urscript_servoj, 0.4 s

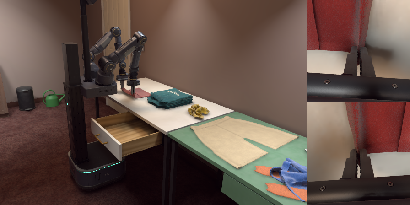R joints -4 53 9 122 -70 29 -9, 346 -108 837, -3 0 -100, 100 -4 -3, 4. L joints -28 55 -22 121 -3 12 -75, 355 126 835, -3 0 -100, -100 4 3, 4. Torso joints 589. Base. Camera -679 -1948 1491, 53 78 -33, 83 -56 2
servoj([-0.0681, 0.9328, 0.1570, 2.1288, -1.2294, 0.4986, -0.1522]) # right
rq_move(245) # right
servoj([-0.4816, 0.9622, -0.3902, 2.1157, -0.0545, 0.2143, -1.3169]) # left
rq_move(245) # left
set_torso([0.589])
set_base([0.000, 0.000, 0.0000])

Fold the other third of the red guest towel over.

servoj([0.0679, 0.9441, 0.3109, 1.9450, -0.9649, 0.7269, -0.4914]) # right
rq_move(251) # right
servoj([-0.4219, 0.9484, -0.3567, 1.9188, -0.0620, 0.5024, -1.3491]) # left
rq_move(255) # left
set_base([0.000, 0.000, 0.0001])
